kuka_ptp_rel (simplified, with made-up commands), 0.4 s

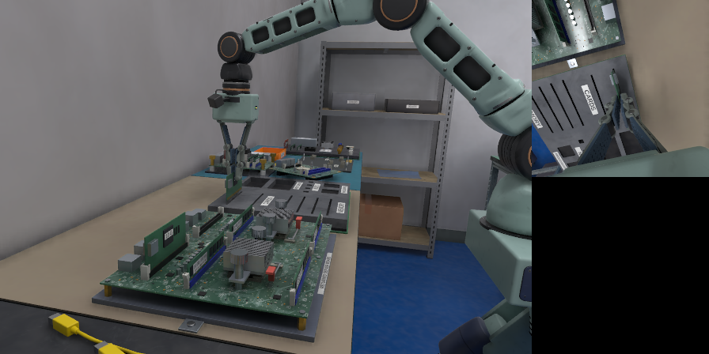R joints 0 41 -14 68 9 72 76, 625 -89 67, 0 0 -100, 100 0 0, 5. Torso joints 271. Base. Camera 354 792 252, 21 -96 -21, -97 -22 3

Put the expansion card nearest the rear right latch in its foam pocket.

PTP_REL {A1 -0.12, A2 0.78, A3 0.12, A4 1.97, A5 0.22, A6 -2.73, A7 -0.16}
GRIP(0.0)
